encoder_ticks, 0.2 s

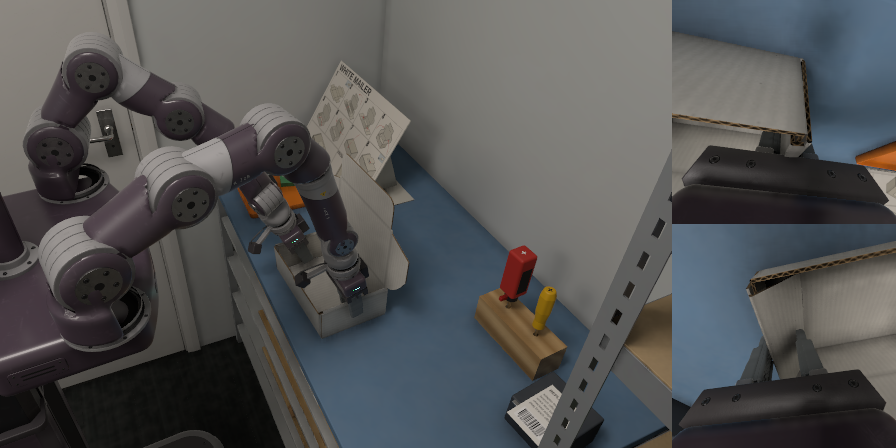R joints -9 63 5 92 11 7 -3, 523 -114 60, 20 5 -98, -3 100 5, 34. L joints -12 36 80 38 -64 6 75, 514 115 21, 41 1 -91, -2 100 0, 14. Torso joints 863. Base. Camera 105 -848 956, 36 69 -63, 89 -45 1
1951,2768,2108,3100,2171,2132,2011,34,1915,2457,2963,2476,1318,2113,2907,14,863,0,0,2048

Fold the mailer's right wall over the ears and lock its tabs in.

1949,2778,2099,3141,2168,2051,2013,26,1915,2469,2998,2417,1305,2116,2918,9,862,0,0,2048
